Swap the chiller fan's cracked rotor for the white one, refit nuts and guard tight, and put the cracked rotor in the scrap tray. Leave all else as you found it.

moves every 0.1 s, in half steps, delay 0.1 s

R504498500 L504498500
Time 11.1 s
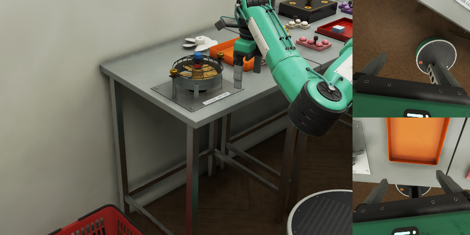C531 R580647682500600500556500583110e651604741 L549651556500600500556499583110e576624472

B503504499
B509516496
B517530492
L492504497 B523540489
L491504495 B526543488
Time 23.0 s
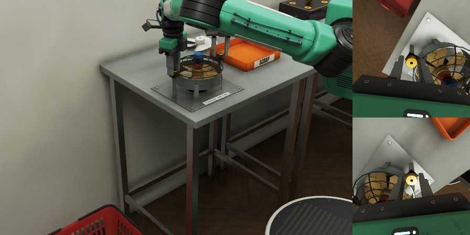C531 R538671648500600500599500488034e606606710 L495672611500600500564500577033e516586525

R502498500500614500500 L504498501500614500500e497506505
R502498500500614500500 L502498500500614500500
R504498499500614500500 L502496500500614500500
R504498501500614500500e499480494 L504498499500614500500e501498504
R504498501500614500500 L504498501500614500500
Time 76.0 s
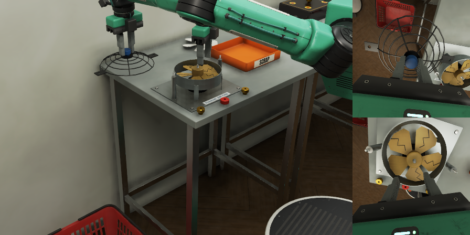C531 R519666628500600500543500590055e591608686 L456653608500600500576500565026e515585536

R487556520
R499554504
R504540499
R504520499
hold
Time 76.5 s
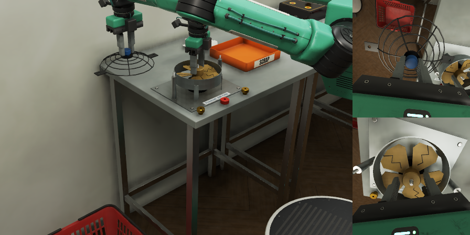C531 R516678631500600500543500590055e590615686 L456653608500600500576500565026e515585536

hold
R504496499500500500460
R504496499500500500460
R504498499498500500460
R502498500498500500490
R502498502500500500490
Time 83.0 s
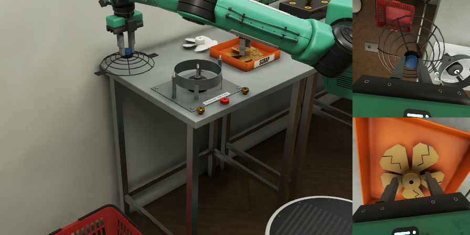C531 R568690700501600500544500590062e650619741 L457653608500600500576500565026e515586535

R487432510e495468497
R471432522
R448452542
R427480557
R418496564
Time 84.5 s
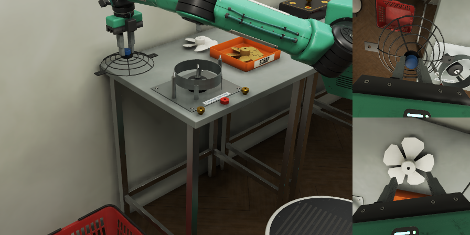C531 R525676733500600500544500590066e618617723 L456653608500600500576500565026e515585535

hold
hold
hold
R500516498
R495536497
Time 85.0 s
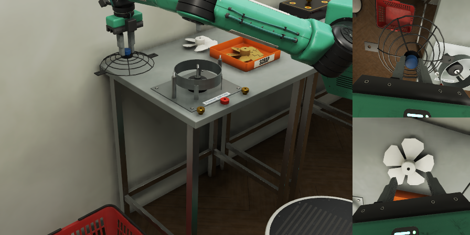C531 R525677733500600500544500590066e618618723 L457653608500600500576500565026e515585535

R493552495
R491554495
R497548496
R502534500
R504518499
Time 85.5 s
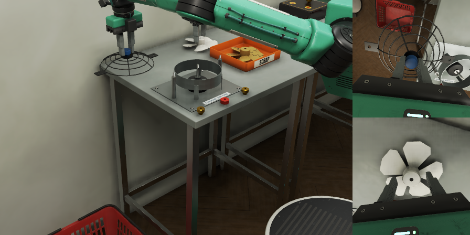C531 R523690732500600500544500590066e615624721 L456653608500600500576500565026e515585535

hold
hold
R504496499500500500460
R504498501500500500460
R504498501500500500460
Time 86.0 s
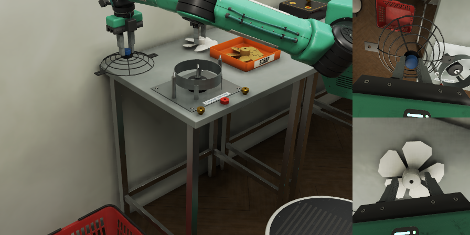C531 R523690732500600500544500590041e615625721 L456653608500600500576500565026e515585535

R504498499500500500460
hold
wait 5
R504474499
R504448499
R504420499
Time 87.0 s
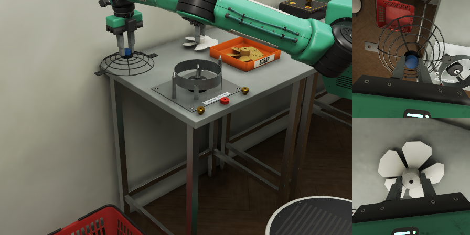C531 R523685732500600500544499590041e616622721 L456653608500600500576500565026e515585535

R505406495500502500500
R503398479500506500500
R502406457500508500500
R499432427500510500500
R496462406498512500500
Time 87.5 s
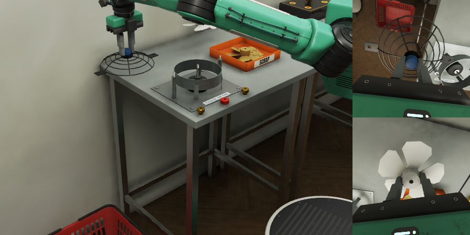C531 R523663724500600501549499587041e616611721 L457653608500600500576500565026e515585535

R497486393498512500500
R496494391500510500500e481488479
R496498389500510500500
R496498391500510500500
R498500391498510500500
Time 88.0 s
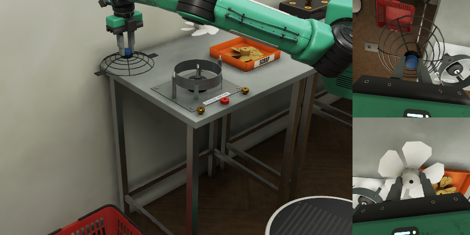C531 R521661695500600501557499582041e612607716 L456653608500600500576500565026e515585535

R498500391498512500500
R496500391498512500500
R496498391500510500500
R496498391500510500500
R496498391500510500500
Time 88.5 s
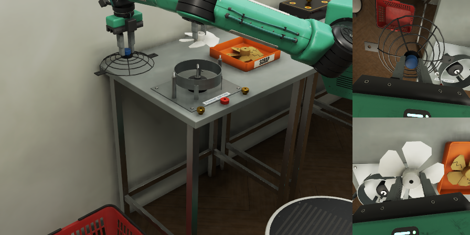C531 R519662666500600500566500576041e603607706 L456653608500600500576500565026e515585535

R498498391500510500500
R499498393500510500500
R497500397498512502500
R496500406498512502500
R499498423500510500500
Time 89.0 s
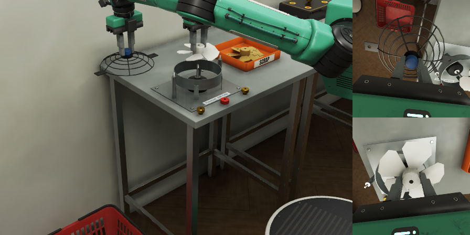C531 R517662638500600500573500568041e594606691 L456653608500600500576500565026e515585536

R500496445500510500500
R502498471
hold
hold
hold
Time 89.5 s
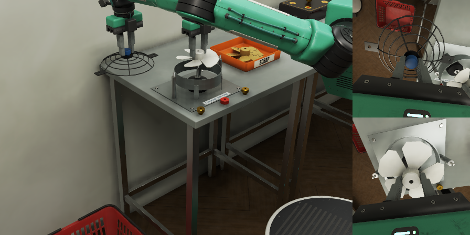C531 R517662630500600500576500565041e591606686 L456653608500600500576500565026e515585536

R504508501
R504518501
R502520502
R502516502
R504514499
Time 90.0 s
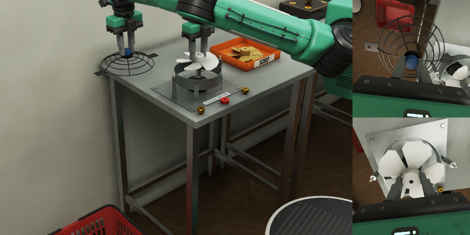C531 R516666631500600500576500565041e591608686 L456653608500600500576500565026e515585536

R504512499
R504506499
hold
hold
hold
R502508502
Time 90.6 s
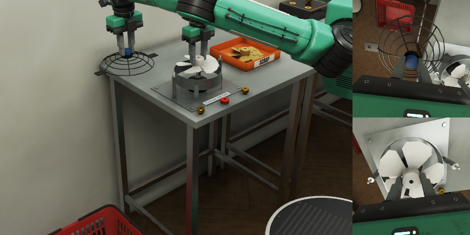C531 R517668630500600500576500565041e591609686 L456653608500600500576500565026e515585536

R502518502
R504524499
R504522499
R504524499
R504522501
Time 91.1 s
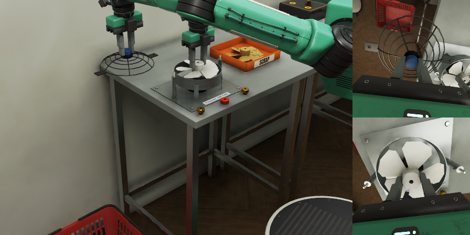C531 R517674631500600500576500565041e591612687 L456653608500600500576500565026e515585536

R504522501e497508496
R502518500
R502510500
hold
hold
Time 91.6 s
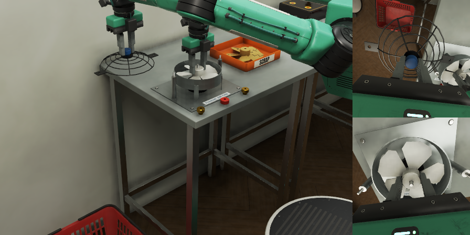C531 R517678631500600500576500565041e590613686 L457653608500600500576500565026e515585536

hold
R504502499500500500513
hold
hold
hold
hold
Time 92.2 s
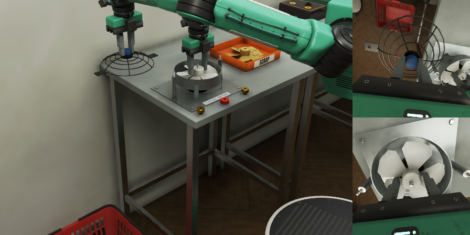C531 R517679630500600500576500565054e590614686 L456653608500600500576500565026e515585536

hold
R502498502
hold
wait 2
R504474499500496500500
R508450497500488500490
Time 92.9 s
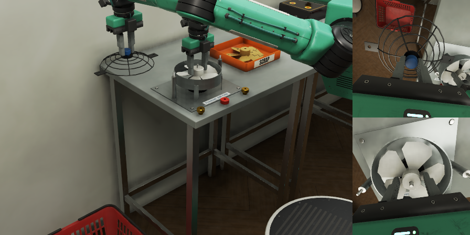C531 R517678631500600500576500565054e590613686 L456653608500600500576500565026e515585536

R523438478500466500500
R540442456500444500500
R557462437500430500500
R570488423500426500500
R573510419500424500500
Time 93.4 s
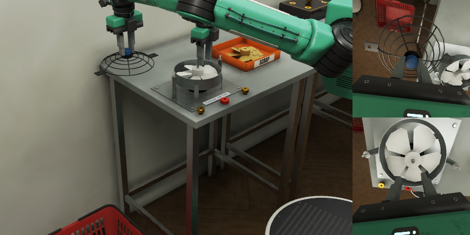C531 R526666620500600500541500591044e591607685 L457653608500600500576500565026e515585536

R570526423500424500500
R554552442498426500500
R537572462498428498500
R518570483500436498500
R507552495500448500500
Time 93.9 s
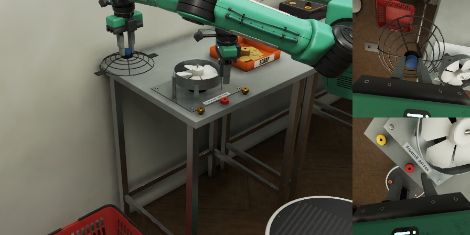C531 R539678604500600500474500597044e588616682 L456653608500600500576500565026e515585536

R504526499500470500500
hold
hold
hold
hold
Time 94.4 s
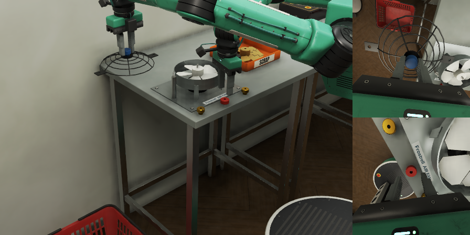C531 R539684604501600500457500590044e588618682 L456653608500600500576500565026e515585536

hold
R502498502
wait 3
R502522500
R502544500
R502550500
R502542500
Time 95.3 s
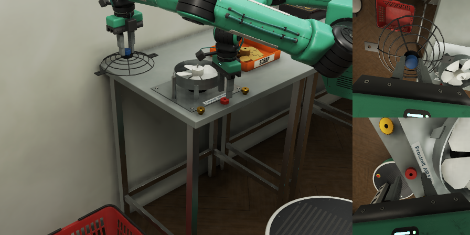C531 R539690604501600500457500590044e588622681 L456653608500600500576500565026e515585536

R504524499
hold
hold
R502498502500500502460
R502498502500500502460
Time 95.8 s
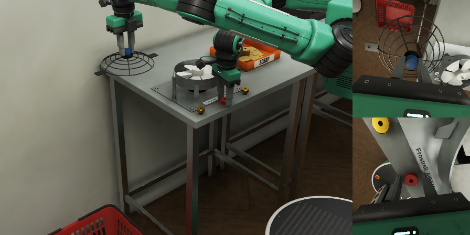C531 R539695604501600500457500590044e588624681 L457653608500600500576500565026e515585536

R502498500500500500465
hold
hold
hold
R504474501
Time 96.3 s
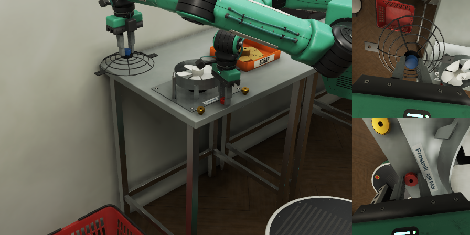C531 R539695604500600500457500590029e588624681 L456653608500600500576500565026e515585536

R502446502
R502418502
R499402504
R487400520
R469410539
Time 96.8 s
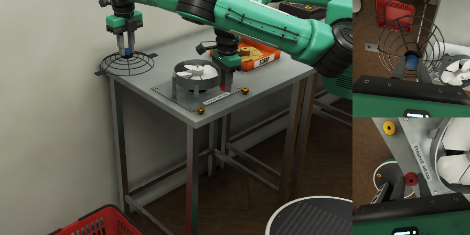C531 R538677605500600500457500590029e589613683 L457653608500600500576500565026e515585536

R450440562500502500500
R438470576
R433490581
R438498576
R452500562500502502500
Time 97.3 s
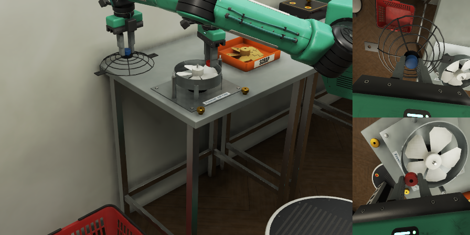C531 R523666623501600500458500591029e591611686 L456653608500600500576500565026e515585536

R466498543
R483498523
hold
hold
hold
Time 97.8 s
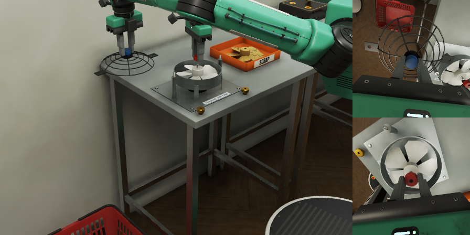C531 R517666630500600500458500591029e591611687 L456653608500600500576500565026e515585536

hold
hold
R502510502
R502522500
R504524499
R504516499
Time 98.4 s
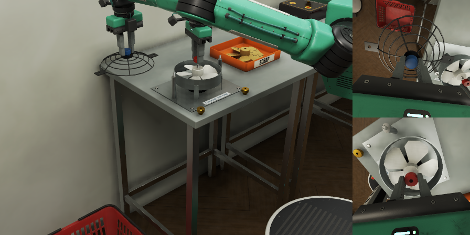C531 R516669630500600500458500591029e591613687 L456653608500600500576500565026e515585536

R504514501
R502512502
R502508502
hold
hold
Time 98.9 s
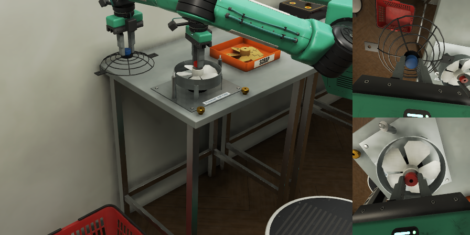C531 R517672630500600500458500591029e590614687 L457653608500600500576500565026e515585536

R502504500500546500500
R502504500500592500500
R502504500500612500500e502492498
R502504502500614500500
R502504502500614500500
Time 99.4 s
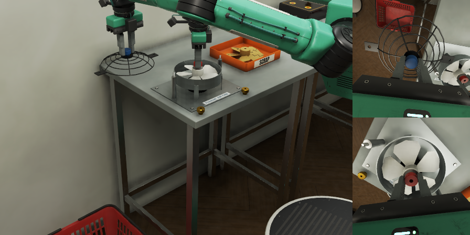C531 R517672630500600500520500598029e591612687 L457653608500600500576500565026e515585536

R502504500500614500500
R502504500500614500500
R502504500500614500500
R502502500500614500500
R502502500500614500500
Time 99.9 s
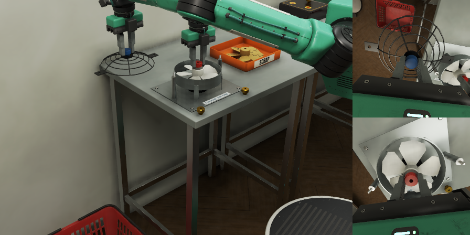C531 R517672631500600500594500534029e591610687 L457653608500600500576500565026e515585536

R502502500500616500500
R502502500500616498500
R502502500500614498500
R502502500500614500500e499488492
R502502500500614500500
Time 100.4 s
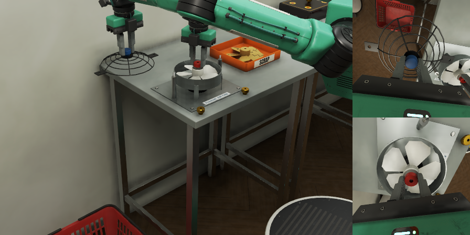C531 R517672631500600500577500436029e591607686 L457653608500600500576500565026e515586536

R502502500500614498500
R502502500500616498500
R502502500500616500500
R502502502500614500500
R502502502500614500500
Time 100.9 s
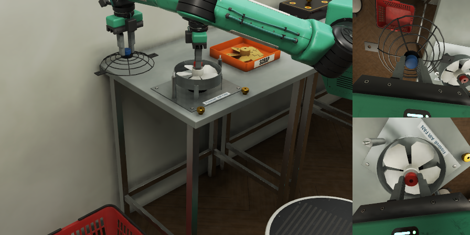C531 R517672630500600500484500401029e591603685 L457653608500600500576500565026e515586536

R502502502500614500500
R502502502500616500500e496482484
R502502502500614500500
R502502502500614500500
R502502502500614498500
